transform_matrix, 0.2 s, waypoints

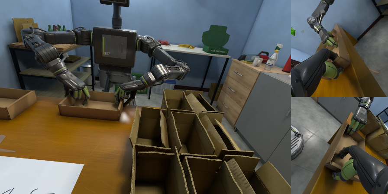R 532 -90 20, 1 -8 -100, 5 100 -8, 58, tips 15 10 124, 24 83 125, 7 83 125, -10 40 66, -22 39 59. L 529 123 22, 26 -26 -93, 1 96 -27, 5, tips 16 -39 122, 23 -59 124, 6 -60 125, -10 -43 58, -22 -41 52. Base. Camera 1134 190 384, -89 5 -46, 0 99 11
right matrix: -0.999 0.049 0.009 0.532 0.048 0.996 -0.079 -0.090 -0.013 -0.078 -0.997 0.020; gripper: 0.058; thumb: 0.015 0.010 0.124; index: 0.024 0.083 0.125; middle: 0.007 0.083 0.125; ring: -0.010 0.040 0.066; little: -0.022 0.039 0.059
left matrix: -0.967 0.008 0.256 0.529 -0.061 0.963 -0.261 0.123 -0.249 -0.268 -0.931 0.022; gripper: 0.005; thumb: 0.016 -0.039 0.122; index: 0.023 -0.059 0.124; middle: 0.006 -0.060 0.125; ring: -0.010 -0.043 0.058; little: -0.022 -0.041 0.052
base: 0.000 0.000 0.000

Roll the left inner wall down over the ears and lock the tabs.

right matrix: -0.999 0.043 0.006 0.530 0.043 0.993 -0.107 -0.094 -0.011 -0.107 -0.994 0.010; gripper: 0.056; thumb: 0.015 0.011 0.124; index: 0.025 0.078 0.126; middle: 0.007 0.083 0.126; ring: -0.009 0.040 0.066; little: -0.021 0.039 0.059
left matrix: -0.967 0.008 0.254 0.529 -0.038 0.983 -0.177 0.121 -0.252 -0.181 -0.951 0.022; gripper: 0.000; thumb: 0.021 -0.072 0.105; index: 0.021 -0.046 0.119; middle: 0.005 -0.044 0.117; ring: -0.010 -0.043 0.057
